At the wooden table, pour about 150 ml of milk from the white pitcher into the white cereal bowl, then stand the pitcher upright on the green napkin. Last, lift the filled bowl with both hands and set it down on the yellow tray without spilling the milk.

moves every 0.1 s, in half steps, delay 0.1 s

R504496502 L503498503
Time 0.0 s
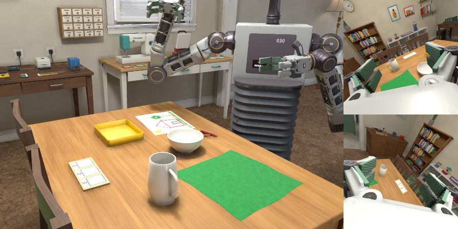C520 R490505565480529407402488517112e479580652 L585549521404508474474504596112e695619576

R503500497501498499500
R503508492507494496500
R504520478514486492500 L503496500
R504532461520480489500
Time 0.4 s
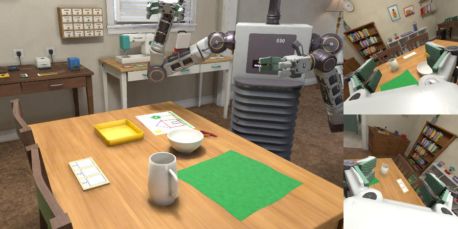C520 R490507563484533407401490514112e478579652 L585549521404508474474504596112e695620576

R504546445525476488500
R504556434526472487500
R504564425523474487500
R505568422517480489500
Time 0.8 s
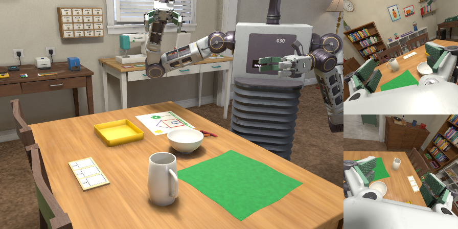C520 R490518550505551414400498493112e476574653 L585549521404508474474504596112e695619575

R505570420513484493500
R503568418507488496500
R503568418502492496500
R502568419496496498500
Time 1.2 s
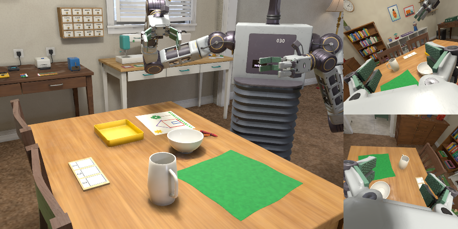C520 R491534532517558421402505482112e474567653 L585549521404508474474504596112e695619575

R500568418492498500500
R500566418490500501500
R500564421489502502500e498504474
R500564421486504502500e506530462
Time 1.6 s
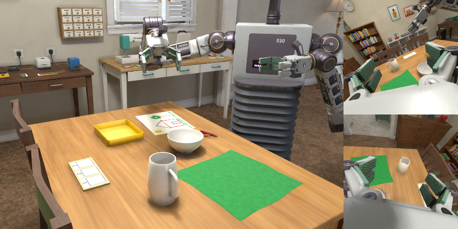C520 R490550513519555419402505481112e472564651 L585549521404508474474504596112e695619575

R502568417484506501500e515552451
R500568418483508502500e522564447
R502568417483508502500
R502570417483508502500
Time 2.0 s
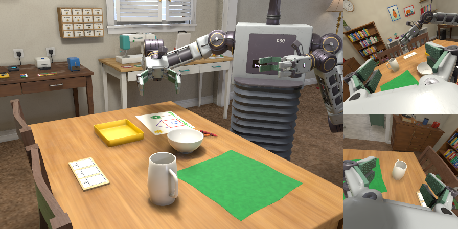C520 R490566495515547413401502485112e475572641 L585549521404508474474504596112e695619575

R503562421486508502500
R504556431489506502500
R504542448491504502500
R503526468
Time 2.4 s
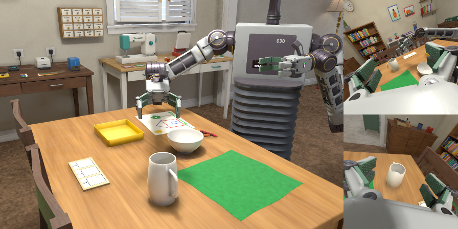C520 R491580478511539409401500488112e482585629 L585549521404508474474504596112e695620575

R502512482497502500500
hold
hold
hold
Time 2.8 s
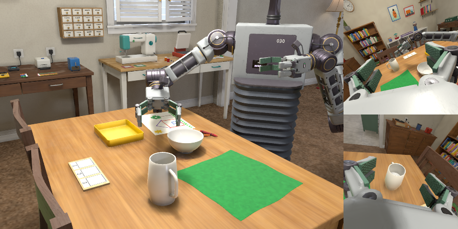C520 R490583474510538408401500489112e484588626 L585549521404508474474504596112e695620575

hold
R503496500
hold
R504492502
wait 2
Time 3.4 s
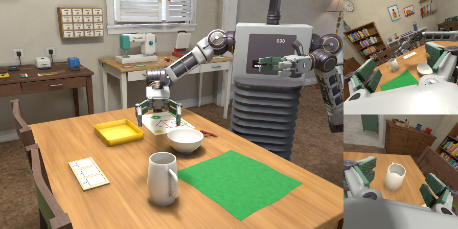C520 R491582474510538408401500489112e484588625 L585549521404508474474504596112e695620575

hold
R504508499
R505522493
R505546487
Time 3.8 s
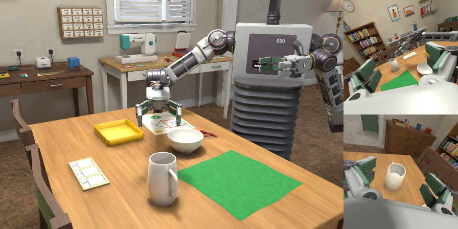C520 R491584474510538408401500489112e485588625 L585549521404508474474504596112e695620575

R506564483
R508582479
R508594473
R508596471
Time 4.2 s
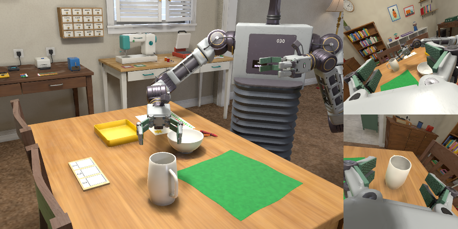C520 R492600469510538408401500489112e488592623 L585549521404508474474504596112e695620575

R507588466
R507572461
R509560454
R508544449
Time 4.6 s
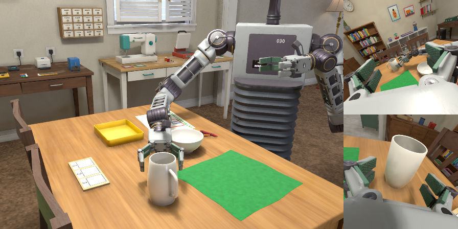C520 R493618460510537408401500489112e495597616 L585549521404508474474504596112e695620575

R508532449
R507520458
R506512468
R504504480
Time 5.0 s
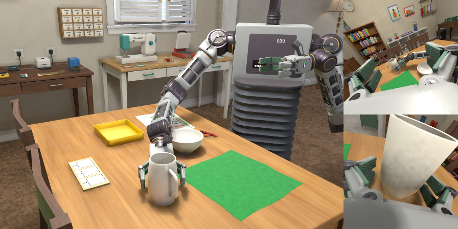C520 R495626450510537408401500489112e501597605 L585549521404508474474504596112e695620575

R503500489
hold
hold
R501496501500500500460
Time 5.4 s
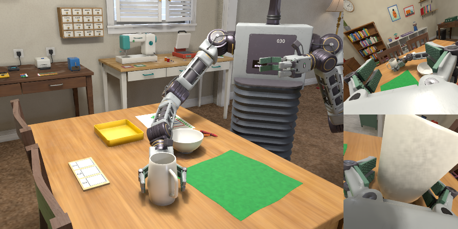C520 R495626447510537408401500489112e503597601 L585549521404508474474504596112e695620575

R501496501500500500460
R503496503500500500460
R503496503500500500460
R504496502500500500460
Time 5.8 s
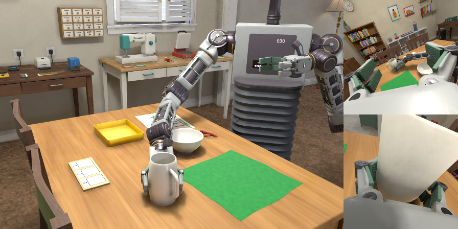C520 R495626447510537408401500489093e503597601 L585549521404508474474504596112e695620575

R504496502500500500490
R504496502500500500490
R504496502500500500490
hold
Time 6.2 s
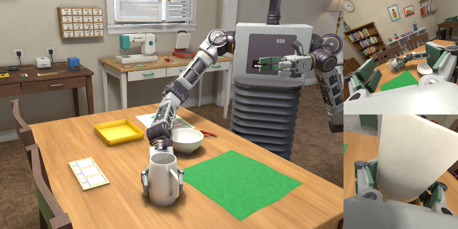C520 R495626447510537408401500489093e503597601 L585549521404508474474504596112e695620575

hold
hold
hold
R503490503
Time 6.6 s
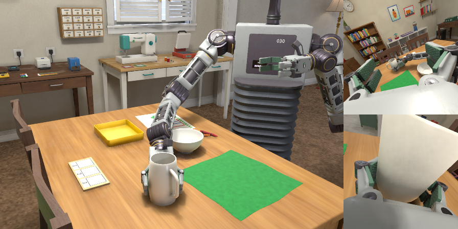C520 R495626447510537408401500489093e503597601 L585549521404508474474504596112e695620575

R504484504
R507468510501498499500
R509450516502496496500
R514438527500494492500
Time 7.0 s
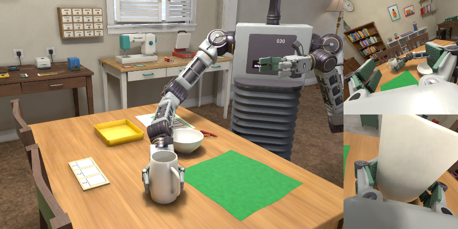C520 R496624448511538408401501488093e502596602 L585549521404508474474504596112e695620575

R521432538500490489500
R528430551500488489500
R536436565502486487500
R541448577502484485500
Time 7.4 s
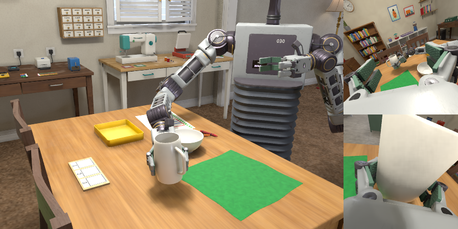C520 R500612458521539410402509481093e496595610 L585549521404508474474504596112e695620575

R543456582504482483500
R547468590504482483500e480500567
R549476591502484485500
R551482594503484486500
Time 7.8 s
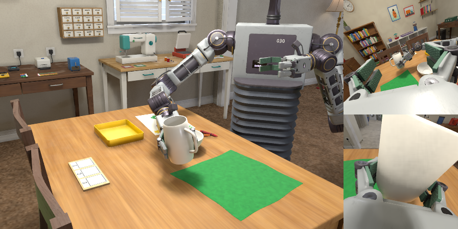C520 R509606477536538415407522470093e489594625 L585549521404508474474504596112e695620575

R550482593502486487500
R550482593502488490500
R549484591502490490500
R545484584502492493500
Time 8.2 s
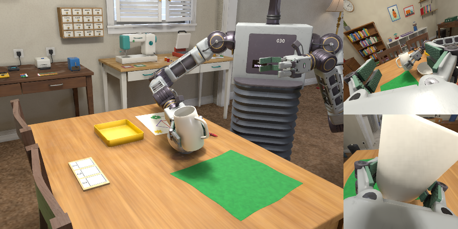C520 R520604497547537419412530463093e485591643 L585549521404508474474504596112e695619575

R544484580500494497500
R540484572500496497500e482454557
R536488565502496496500e487458548
R534488561500496494500e498474545
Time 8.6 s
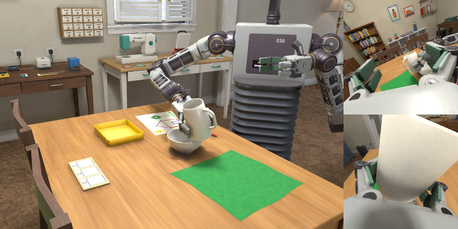C520 R528603514550536422415534461093e481582658 L585549521404508474474504596112e695619575

R532490561502498493500e519508550
R531490564505498487500e539536554
R531492564508498482500e540534555
R529492558509500478500
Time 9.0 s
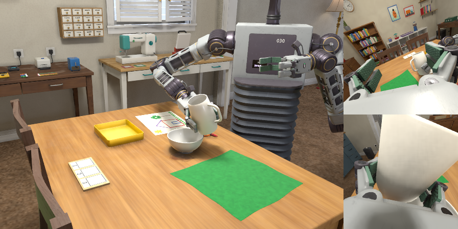C520 R534602528555534424418542460093e484582670 L585549521404508474474504596112e695619575

R526494552512500472500
R524494546514500471500
R521496540512500472500
R519496532511500476500
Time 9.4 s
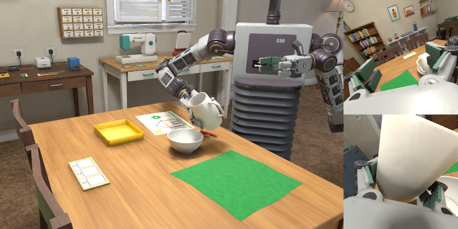C520 R539602539561530427428561466093e491585681 L585549521404508474474504596112e695619575

R515494525508500482500
R509494519505500487500
R507496513503500492500
hold
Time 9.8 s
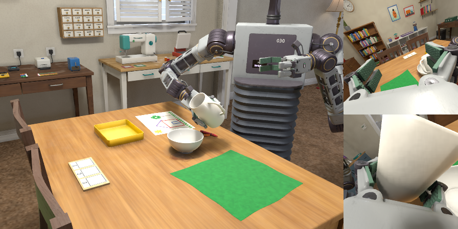C520 R542602544565527428437571469093e496587685 L585549521404508474474504596112e695619575

hold
hold
R499494501505500487500
R494496500511500476500
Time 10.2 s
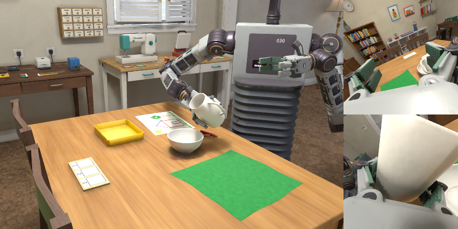C520 R542602544565526429438573470093e497588686 L585549521404508474474504596112e695619575

R490496498512500475500
R490494498511500474500
R493496501511500474500
R496500501514502474500
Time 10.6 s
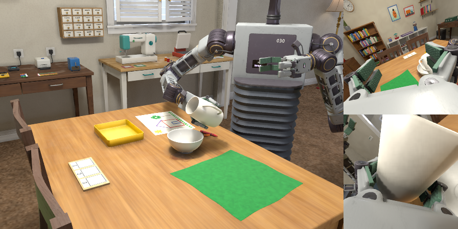C520 R540602543570519431455587478093e498591684 L585549521404508474474504596112e695619575

R499494501512500475500
R500490500511500476500
R501492501508500482500
R501496501505500490500
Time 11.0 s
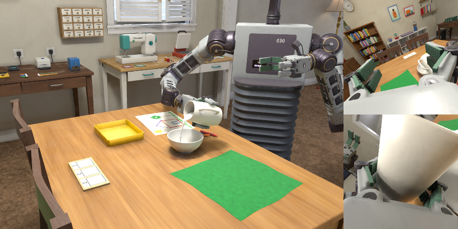C520 R539602543573512433472595487093e499593683 L585549521404508474474504596112e695619575

R501496501502500496500
R501496501502500496500
R501496501502500496500
R501496501502500496500
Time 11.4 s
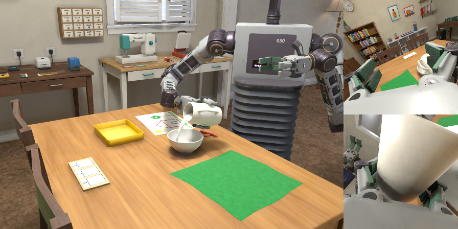C520 R539603543574509433477597489093e500594683 L585549521404508474474504596112e695619575

R501494501503500494500
R501494501503500494500
R501492501503500494500
R501494501502500496500
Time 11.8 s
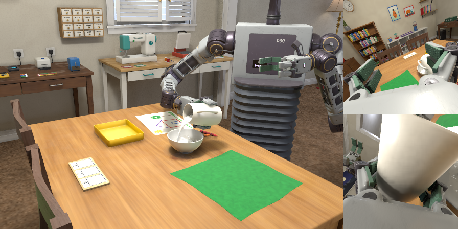C520 R539602543574508433482598491093e500594683 L585549521404508474474504596112e695619575

R500494500502502496500
R500494500503502494500
R501492501503500494500
hold
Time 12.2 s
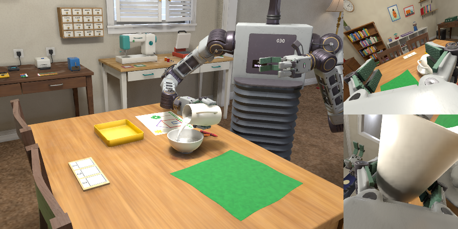C520 R538602543574506433486599494093e500594683 L585549521404508474474504596112e695619575

R504496502492500512500
R506498503486500526500
R507500505485500533500
R506500503484498536500
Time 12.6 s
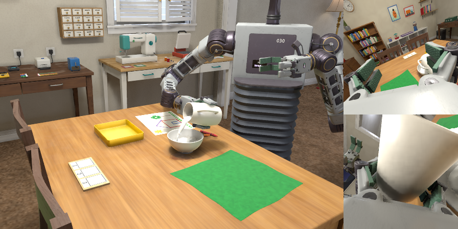C520 R539602543573510432475596488093e500594683 L585549521404508474474504596112e695619575

R503494503485498533500
R500490500485500533500
R499490499483500535500
R497492500485500533500
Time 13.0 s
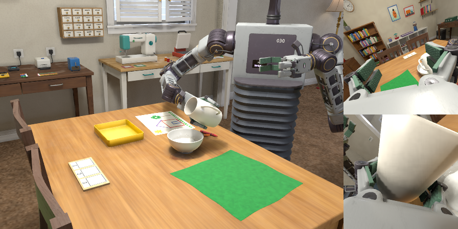C520 R539602543569521431451584476093e498591684 L585549521404508474474504596112e695619575

R499494501488500528500
R503496503489498524500
hold
R501496501497500503500
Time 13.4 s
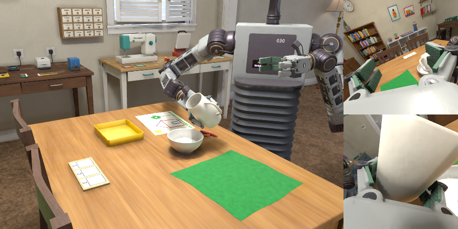C520 R538602543565527429436570468093e496588685 L585549521404508474474504596112e695619575

hold
hold
hold
hold
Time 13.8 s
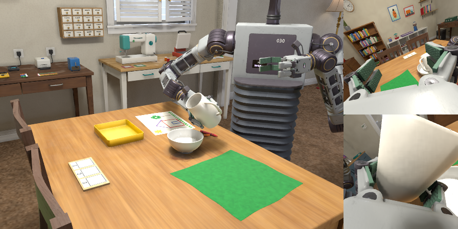C520 R538602543565527429436570468093e496588685 L585549521404508474474504596112e695619575

hold
R503496503
hold
hold
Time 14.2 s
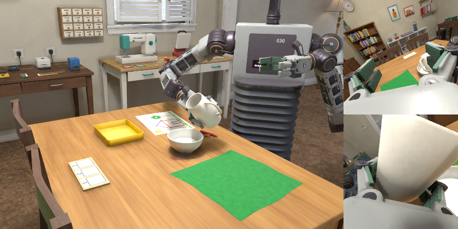C520 R538603543565527429436570468093e496588685 L585549521404508474474504596112e695619575

hold
hold
hold
hold
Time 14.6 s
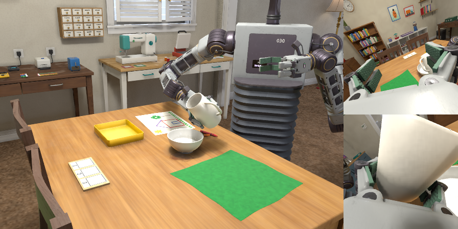C520 R538602543565527429436570468093e496588685 L585549521404508474474504596112e695619575

hold
R505494493500500503500
R508494482497500506500
R511494468495500507500
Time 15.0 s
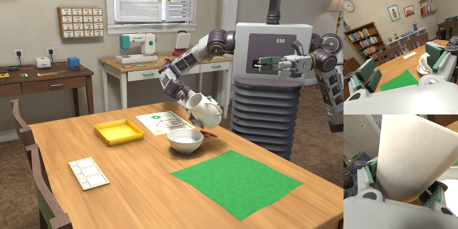C520 R539602541564527428435569468093e496588684 L585549521404508474474504596112e695619575

R514494457495500510500
R519492450494498511500e453478437
R521492446494498511500e455478433
R518494446492500512500e470494435
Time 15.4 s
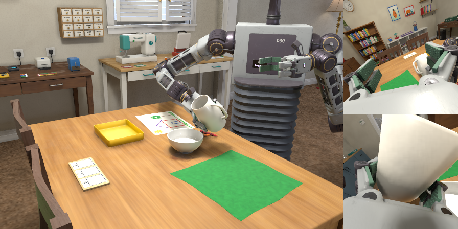C520 R542602531563529428431563465093e488586674 L585549521404508474474504596112e695619575

R518492448492500512500e494522440
R516492450494500511500e516548444
R518494446494500511500e532564440
R522498436492498515500e535564429
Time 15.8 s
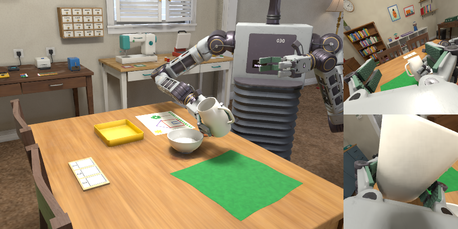C520 R546602519561531427426555461093e486589661 L585549521404508474474504596112e695619575

R526500427489498518500e527548418
R526506427489498521500e520532422
R524512432486498524500
R522518436485498525500
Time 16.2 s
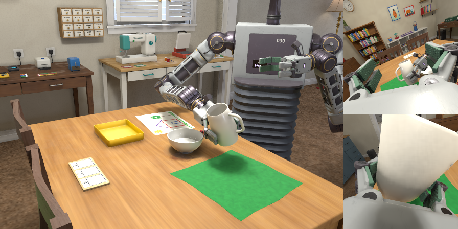C520 R551604503558534426420541456093e492600645 L585549521404508474474504596112e695619575

R521524440485498528500
R519528444486498529500
R519530447485498528500
R518532451486498524500
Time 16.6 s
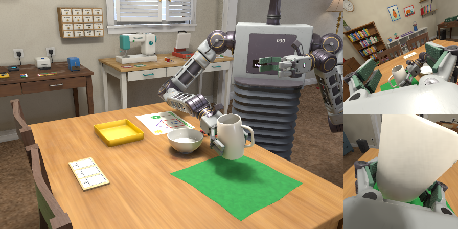C520 R555611489552537423415518451093e497604632 L585549521404508474474504596112e695619575

R516532458489498521500
R513532467491498517500
R511532476494498511500
R508526485497500506500
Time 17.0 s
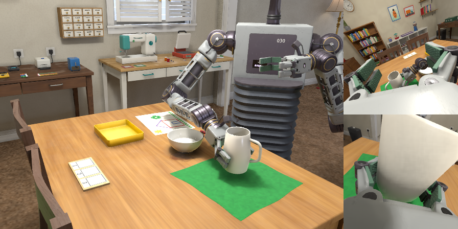C520 R558619480549537421414502448093e502607624 L585549521404508474474504596112e695619575

R506520492
R503512497
R501506499
hold
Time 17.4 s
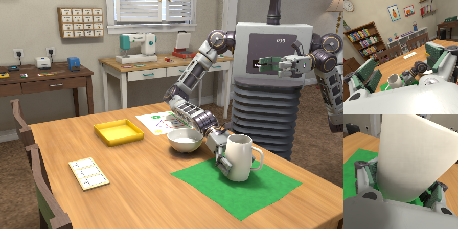C520 R559624478548538421414500448093e504608622 L585549521404508474474504596112e695619576

R501496501499500501500
hold
hold
hold
